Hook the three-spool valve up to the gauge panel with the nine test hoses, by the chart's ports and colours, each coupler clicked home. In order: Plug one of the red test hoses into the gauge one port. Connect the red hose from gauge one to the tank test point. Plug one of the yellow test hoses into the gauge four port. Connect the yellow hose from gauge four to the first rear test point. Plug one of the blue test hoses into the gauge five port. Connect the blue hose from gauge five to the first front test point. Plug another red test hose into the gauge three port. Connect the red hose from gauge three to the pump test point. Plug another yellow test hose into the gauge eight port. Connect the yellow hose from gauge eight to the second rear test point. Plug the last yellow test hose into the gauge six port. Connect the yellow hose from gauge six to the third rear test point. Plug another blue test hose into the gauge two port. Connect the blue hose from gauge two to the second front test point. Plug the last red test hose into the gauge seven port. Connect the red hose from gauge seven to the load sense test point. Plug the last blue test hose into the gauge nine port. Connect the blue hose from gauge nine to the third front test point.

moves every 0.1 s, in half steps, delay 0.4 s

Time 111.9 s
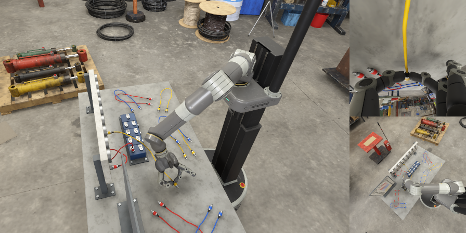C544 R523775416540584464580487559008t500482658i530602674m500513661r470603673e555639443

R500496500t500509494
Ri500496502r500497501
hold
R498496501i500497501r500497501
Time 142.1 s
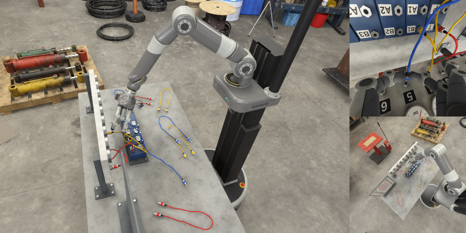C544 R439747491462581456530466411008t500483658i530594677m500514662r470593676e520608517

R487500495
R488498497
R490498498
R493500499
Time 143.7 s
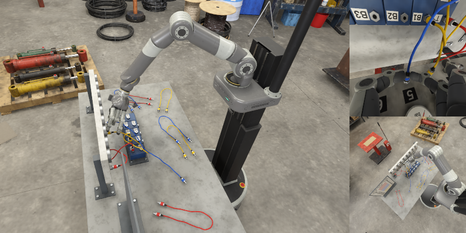C544 R430747489463581456536469412008t500483658i530594677m500514662r470595676e517613515

R498498501t500499500m500500501
R500500500t500498500m500502500
R503500501t500497500m500503500
R504504498498504496500t500496500m500504500
R508512492495510493500t500499500i500509496m500504499r500508496
R508512492496510495500i500519490m500502499r500517491
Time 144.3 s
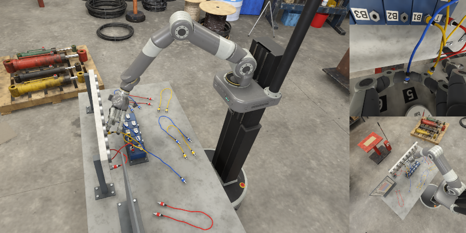C544 R430747489462581456536469412008t500483658i530594677m500514662r470595676e517613515

Ri500523486m500500499r500520488
Ri500515490r500516490
R500500500t500502500i500515488m500497499r500516488
Rt500505500m500494499
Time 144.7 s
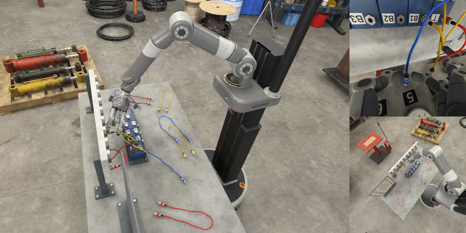C544 R432749488463581455531466411015t500480658i530598675m500518662r470598675e517614514

Ri500507494m500494499
Rt500499500m500494500
Rm500495500
Rt500501499m500498499
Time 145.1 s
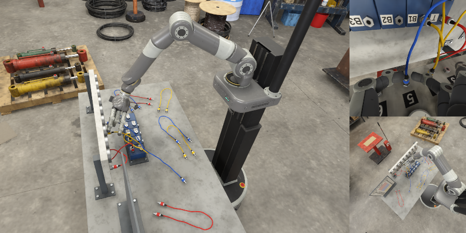C544 R432749488462581456530466411013t500481658i530620661m500517661r470621661e517614515

Rt500510495i500495504m500488492r500498502
Rt500517490i500493506m500479484r500494505
Rt500520488i500493506m500474480r500490508
R496498500t500519488i500492506m500473480r500491507
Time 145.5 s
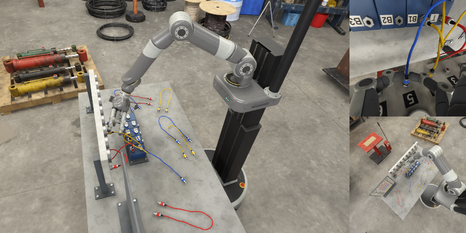C544 R432749487462581456530466411006t500481658i530625657m500511661r470624658e517614515

R492496497t500518489i500492506r500492506
R487494495i500492506m500473481r500492505
R482494495i500492505r500492505
R480494494i500492505r500492505
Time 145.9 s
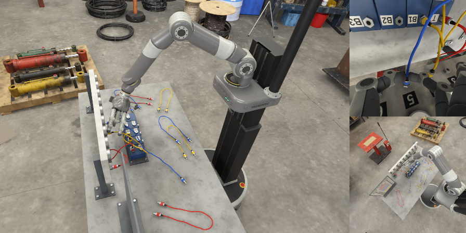C544 R432750488463582456530466411001t500485657i530618662m500510659r470617663e517614514

R479494492i500492505r500492505
R476494491i500492505r500492505
Ri500492504r500494503
R482492493
